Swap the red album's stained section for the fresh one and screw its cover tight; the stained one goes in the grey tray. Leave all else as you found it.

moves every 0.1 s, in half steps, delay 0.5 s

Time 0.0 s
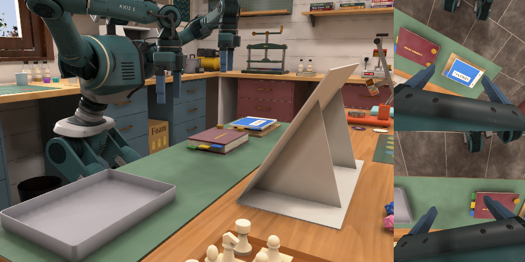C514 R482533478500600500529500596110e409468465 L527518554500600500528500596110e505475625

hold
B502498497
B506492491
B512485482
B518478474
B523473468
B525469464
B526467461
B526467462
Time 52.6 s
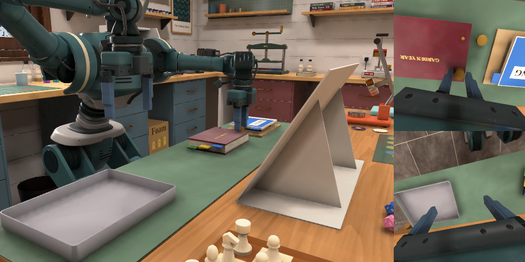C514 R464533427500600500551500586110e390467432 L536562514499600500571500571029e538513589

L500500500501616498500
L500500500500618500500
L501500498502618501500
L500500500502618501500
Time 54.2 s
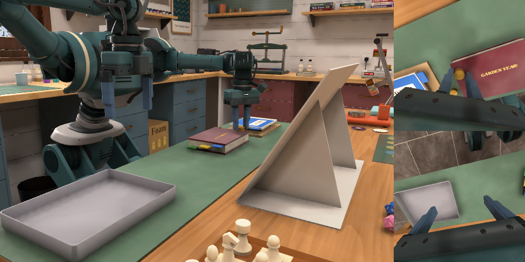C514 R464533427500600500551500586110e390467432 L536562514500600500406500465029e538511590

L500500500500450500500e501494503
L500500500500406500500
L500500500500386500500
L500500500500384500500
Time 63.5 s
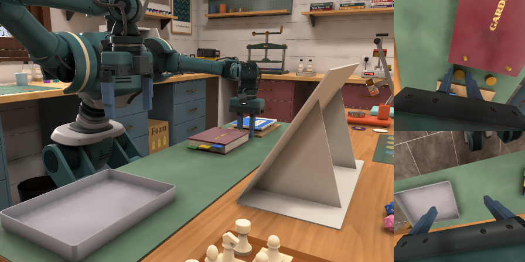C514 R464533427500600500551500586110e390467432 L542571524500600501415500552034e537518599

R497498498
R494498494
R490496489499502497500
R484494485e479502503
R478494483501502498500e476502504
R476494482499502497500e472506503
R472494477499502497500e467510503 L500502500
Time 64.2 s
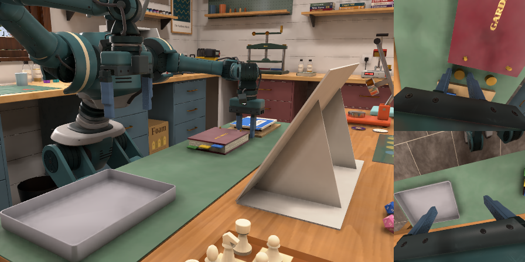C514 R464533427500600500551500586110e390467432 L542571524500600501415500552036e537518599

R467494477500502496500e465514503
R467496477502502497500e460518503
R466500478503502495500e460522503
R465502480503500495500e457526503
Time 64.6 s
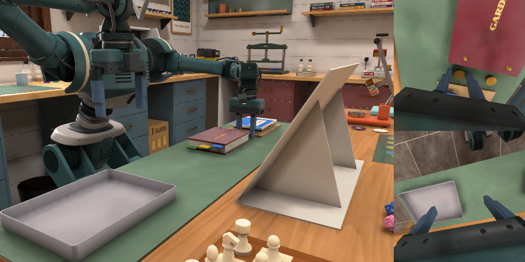C514 R460532424502600500553499585110e385468432 L542571524500600500415500552036e537518599

R465506484504498493500e457532503
R468510487504498493500e461538501
R470514490507494493500e465542499
R474516495507492493500e469542499
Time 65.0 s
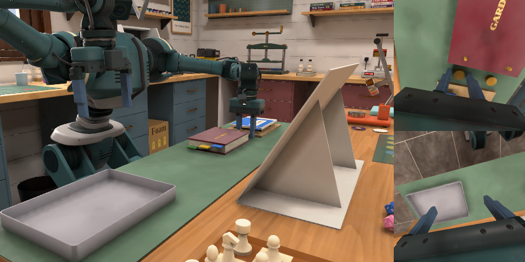C514 R453531419506600501554496584110e377472433 L542571524500600501415500552036e537518599

R484520499507490493500e476546496
R490522505508486491500e483554494
R496524509508484491500e489556491
R506524513508480491500e499556487
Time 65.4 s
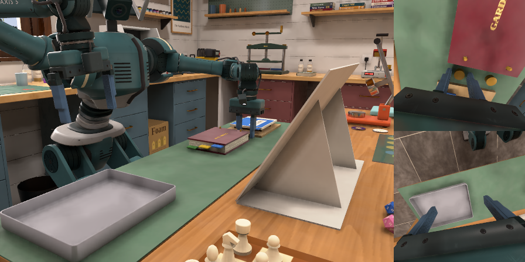C514 R446532415511599505552490585110e368479433 L542571524500600500415500552036e537518599

R514524519507476493500e508556484
R521522523505474492500e516554482
R529520526505470492500e521548482
R536516528504468491500
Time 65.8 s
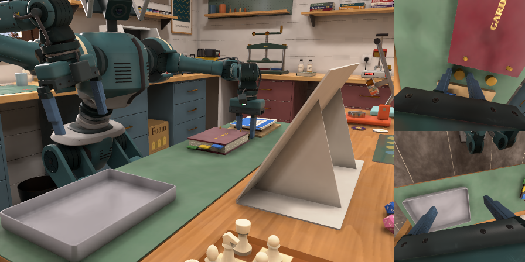C514 R442537415518598512543481588110e362490432 L542571524500600501415500552036e537518599

R544514535501464491500e538542477
R549510539501462491500e550542475
R552506541498460492500e557528475
R556502543495456492500e560512477
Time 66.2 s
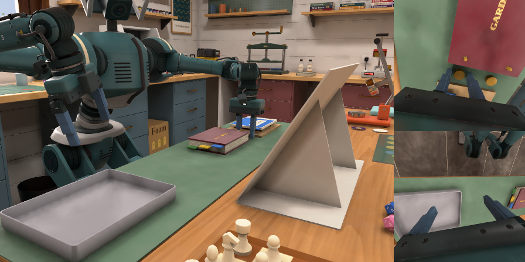C514 R446542420521596521524474594110e363502429 L542571524500600501415500552036e537518599

R556496546493454493500e566502478
R553494544492456495500e571496482
R548492543491456496500e569490485
R545490541488458497500e567480488
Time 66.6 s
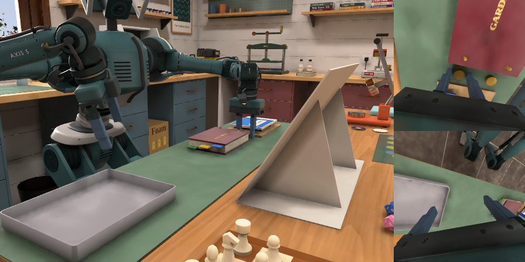C514 R456545428520594528495472596110e372511425 L542571524500600501415500552036e537518599

R538488537485460497500e560476491
R534486532484462499500e557472496 Le500500500
R529486528483466501500e555468500
R524486522483470501500e548468503
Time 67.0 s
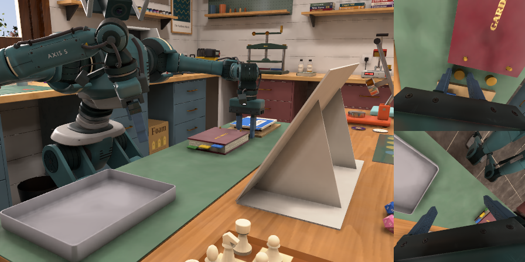C514 R469544439513595528458480588110e390512419 L542571524500600501415500552036e537518599

R520488517484472502500e540464504
R517488514484476502500e534464506
R514488511484480502500e529466507
R511490509486482503500e525472506
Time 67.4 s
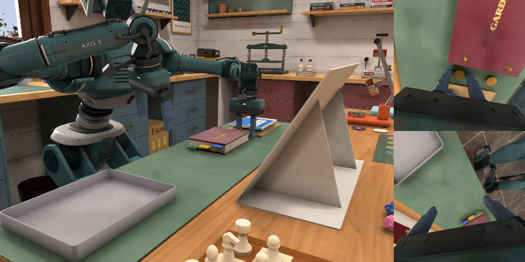C514 R476541445507598520436489576110e400508418 L542571524500600501415500552036e537518599

R508490505489486502500e520480506
R507492504492490502500e511480505
R503496502494494501500
R502496501497496501500
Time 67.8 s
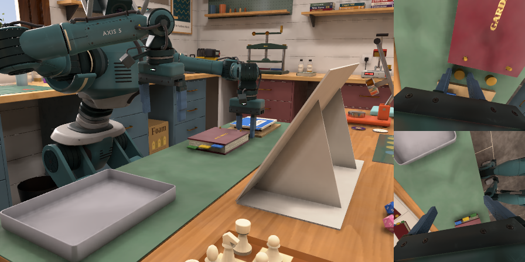C514 R481538449502600509422496562110e409500419 L542571524500600501415500552036e537518599

hold
hold
R511508516500500500460 L500480500
R524516532500500500460 L498458499
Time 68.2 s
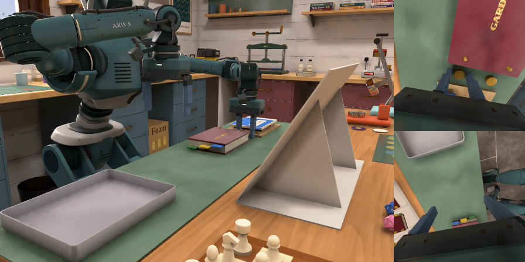C514 R482537450500600501416500555110e414495420 L542571524500600501415500552036e537518599

R537526550500498500460 L494440501
R546534565500498500460 L490434501500506500500e502466504
R552538574498500499460 L490454501499542502500e502470501
R556540579498500499460e579500532 L489482502500582500540
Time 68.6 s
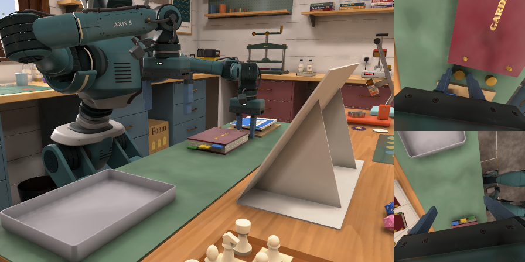C514 R483536451500600500416500554110e415494421 L542571524500600501415500552036e537518599

R554540575500498500460 L489494502500600500540
R548536569501498498460 L490494501500602500540
R541530558501500498461 L488496500502602501540
R533524548 L487496501502602501534
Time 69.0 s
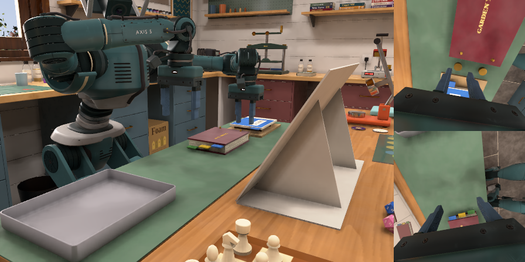C514 R492543463500600500415500553075e426495423 L541558524500600500418500557036e538513599

R525520535 L487496501500602500500
R517514525 L489496502500602500500e500494500
R510506514500498500500 L490496501502604501500e500494500
L492496502502602501500e500498500
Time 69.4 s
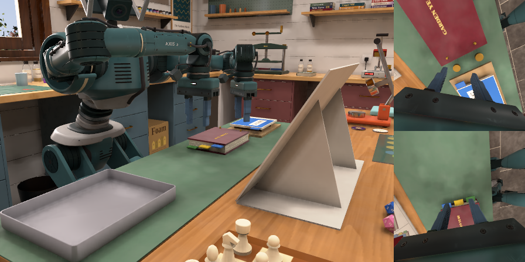C514 R503551479500600499415500552039e443496431 L539556525500600500479500598060e538511600

L492500502500602500500
L492500502500602500500
L493500500500604500500
L493500500502602501500e500496496
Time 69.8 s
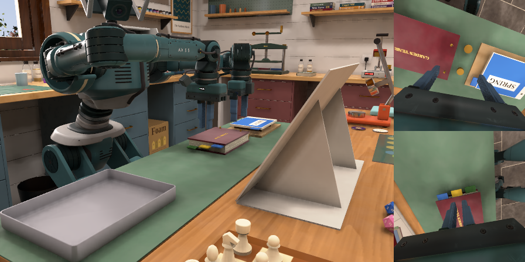C514 R508555486500600499415500552014e452498437 L536555525500600500562500579090e538511600

R500500500 L494500501502602501500
L494500501500596500500
L493500500500558500500
L493500500500520500500
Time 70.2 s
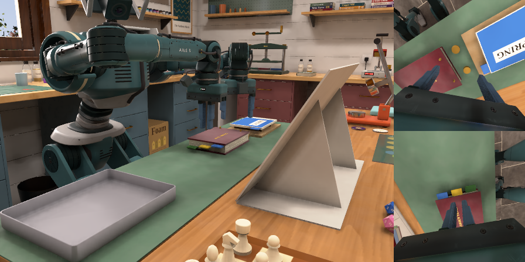C514 R508555486500600499414500552014e452498437 L534555525500600500598500521090e538511600

hold
hold
hold
hold
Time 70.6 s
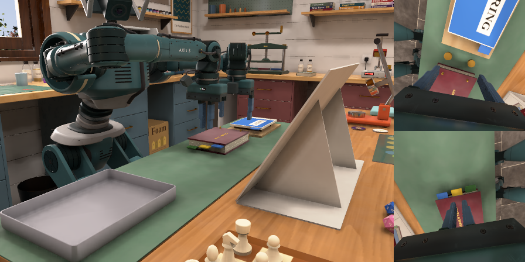C514 R508555486500600499414500552014e452498437 L533555526500600500588500452090e538511600

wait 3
R497512491 L498514499
R492526478 L498528499
R492534476 L499536497
R493536481501502498500 L499536497
R495534490e491510492 L498532499
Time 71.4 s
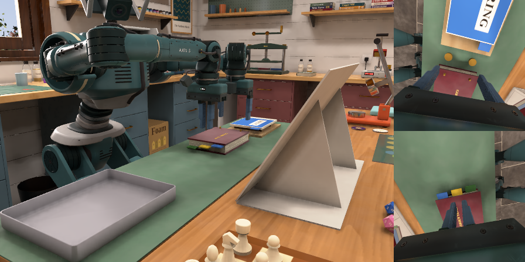C514 R508555486500600499414500552014e452498437 L532555526500600500586500449090e538511600

R499524494 L500522500
R503512502 L499510497
R505504508 L495504492
R505500510 L495500490
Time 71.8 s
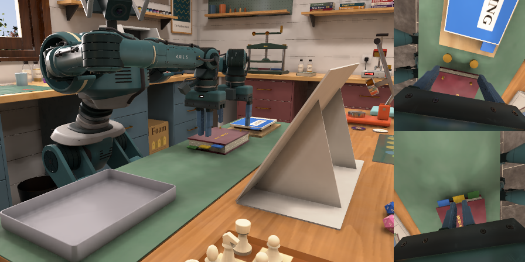C514 R507561482500600499414500552014e449501435 L532561525500600500586501449090e538514600

R505500510 L493500488498500499500
R506498513 L493498488
R506494513 L493496488
R506488513 L493488488
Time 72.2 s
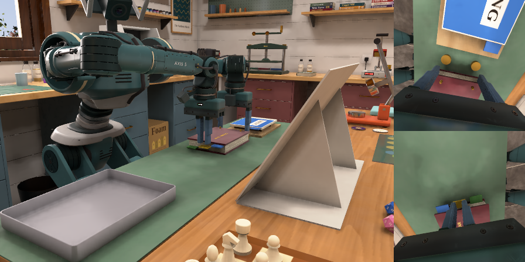C514 R507565482500600499415501552014e449503434 L531565525500600501586501449090e537516599

R506482513 L493482488e501486498
R506480513 L493480488
R506480513 L493480488
R506484513 L493484488
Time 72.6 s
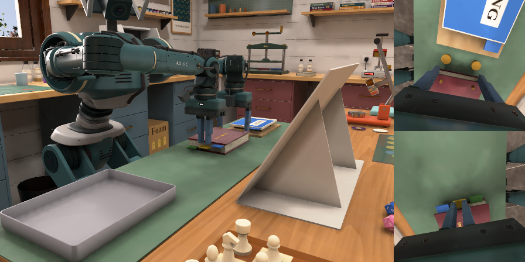C514 R507565482499600498415501553014e450502435 L531565525501600502586501449090e537516599

R506488513 L493490488
L493494488
hold
hold
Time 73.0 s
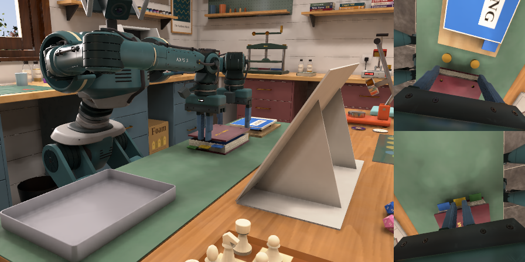C514 R507562481499600498415501553014e450501435 L531562525501600502586500448090e538513598

R493490496 L482490469
R481484474 L467484448
R469484452 L454484423
R460490436 L445490408
R454494427 L439494399
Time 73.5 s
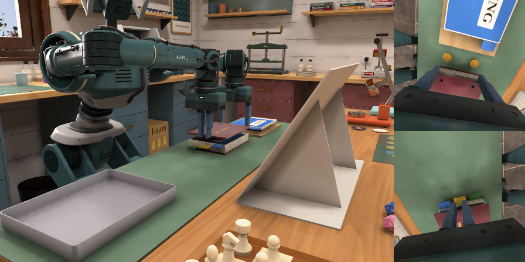C514 R507561481499600498415501553014e450500435 L532561524501600502586500449090e538513598

R451496425e418504464 L436496397
R451498425e419502471 L436496397
R452498424e418504476 L437496395e467492403
R452498424e419508481 L437496395e459490405
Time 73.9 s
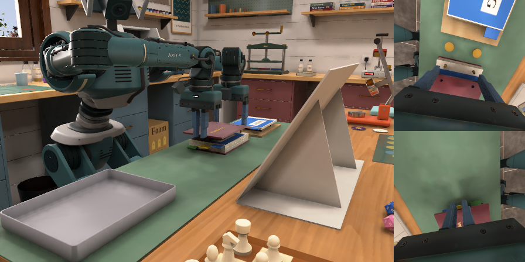C514 R501558471499600497415501553014e438500428 L525559514501600503586500449090e537512584

R454500427e423508486 L437498398e453494408
R459514438 L444514409e452504424
R468530453 L453530425
R484546480 L469544452
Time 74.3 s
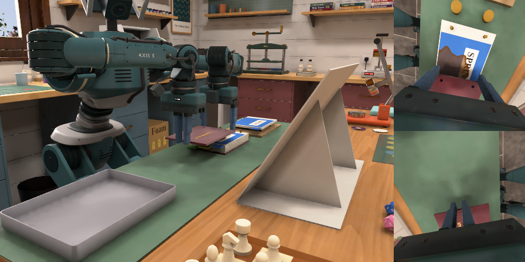C514 R491558454499600498415501553014e424501422 L515558497501600503586501448090e533512568

R501550503 L483550475
R507542514 L490542486
R507528514 L490526489
R503514509 L493512493
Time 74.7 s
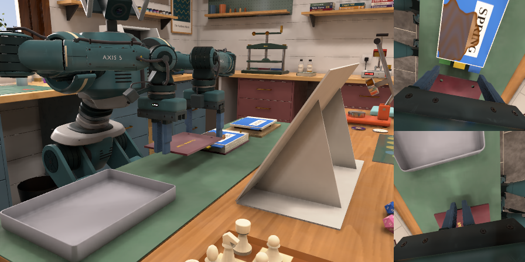C514 R479560436500600498415501553014e407503419 L504560479501600503585501448090e523511550

R501506503 L497504498
R500502500 L500500500
R499500497 L502500504
hold
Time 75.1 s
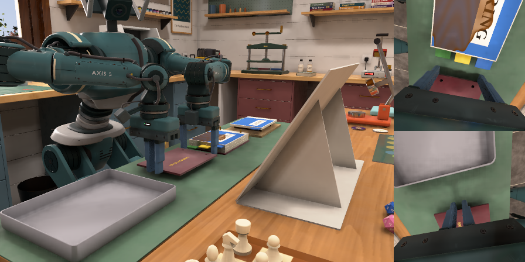C514 R477570431499600498415501553014e404507418 L501570474501600503585501448090e520516546

hold
hold
R498476499 L500480500
R502452501 L502456501
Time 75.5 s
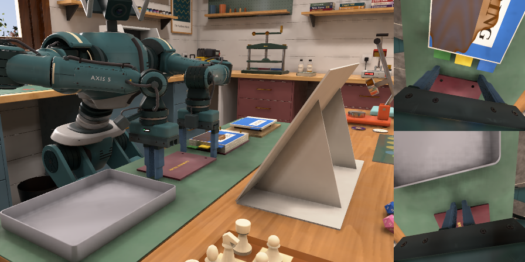C514 R476572431500600499415501552014e403508418 L501572474500600501586500448090e521518547

R509432515e509476501 L506432509
R520426535e527466503 L515426524
R538450563 L530448553
R552484586 L547478578e547490578
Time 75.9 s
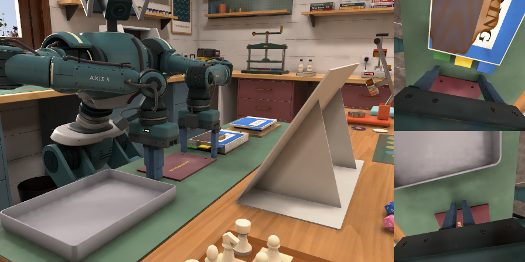C514 R476571431500600500415500552014e402507418 L501572475500600500586500449090e521517548

R557498596 L556494591e546496587
R559500597 L555500592e540504593
R559500597 L555502592e534502595
R557500596502500501500 L556500591e526502596
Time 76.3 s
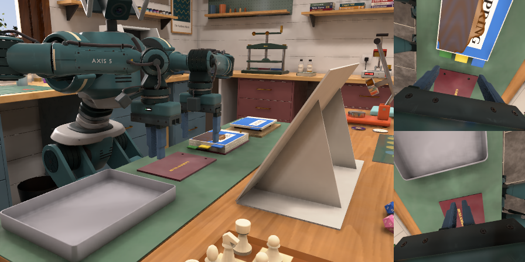C514 R478558434501600500415501552014e405503419 L503559477500600500586500449090e523511550

R556500593 L552500586
R553500587e580494542 L546500580
R545500574e567490541 L539500568
R536500562e551496535 L534502555
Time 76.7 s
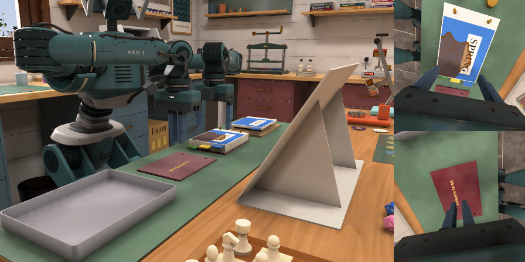C514 R491556454500600500415501552014e423500422 L514556496500600500586499449090e533511568

R526502545e538500529 L526502541
R520500532 L518498528
R511500516 L507498514
L503500507
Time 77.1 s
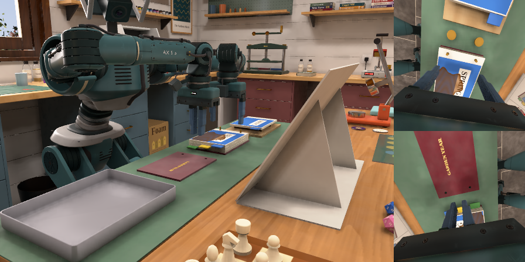C514 R503556475499600500415499552014e443499431 L526556515500600500586500449090e538511589

hold
R500500500500498500500
hold
hold
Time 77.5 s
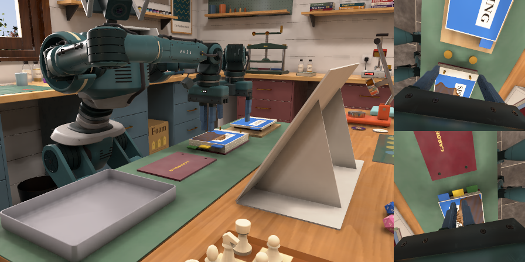C514 R510556486500600500415500552014e452498438 L532556524500600500586500449090e538511599

hold
hold
hold
L501500498
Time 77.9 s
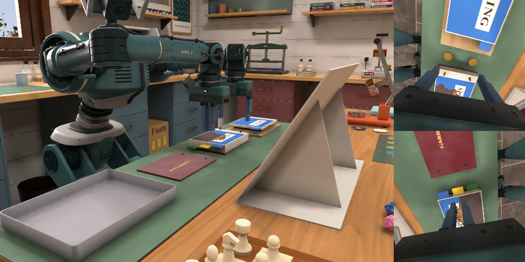C514 R510556486500600500415500552014e453498438 L532556525500600500586500449090e538511600

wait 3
R492510490 L499514497
R487524480 L498528496
R486534477500502500500 L498536496
R488536482 L499536497
R492532490 L501530498500502500500
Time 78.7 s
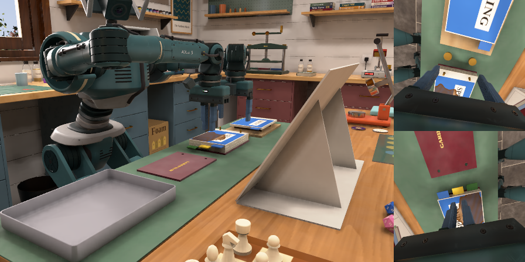C514 R510556487500600500414500552014e453498438 L532556525500600500586500449090e538511600

R498524496 L498522499
R502512501 L498512496
R504504505 L495504492
R505500510 L494500491
